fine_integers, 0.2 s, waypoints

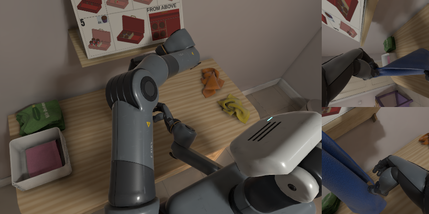R 535 -38 958, 60 69 -41, 75 -66 -2, 42, tips 17 17 124, 26 76 125, 6 76 125, -15 76 121. L 550 11 1153, -45 55 -71, -78 -63 0, 0, tips 16 -45 123, 24 -55 126, 6 -51 125, -13 -47 121. Base. Camera 66 227 1757, 48 -34 -81, -46 -88 10
53505,-3807,95806,-21148,-9343,-13507,4214,1720,1741,12375,2622,7638,12487,560,7574,12491,-1519,7613,12112,54975,1075,115328,-23798,11348,9830,0,1641,-4476,12325,2415,-5494,12621,560,-5138,12524,-1257,-4717,12121,0,0,0

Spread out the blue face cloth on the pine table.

54099,-3637,95732,-21249,-9211,-13570,4212,1727,1718,12374,2613,7650,12487,560,7624,12488,-1515,7669,12112,54960,1063,115312,-23801,11334,9836,0,2249,-8022,10287,2199,-2809,11355,560,-3968,11868,-1310,-4704,12122,0,0,-1
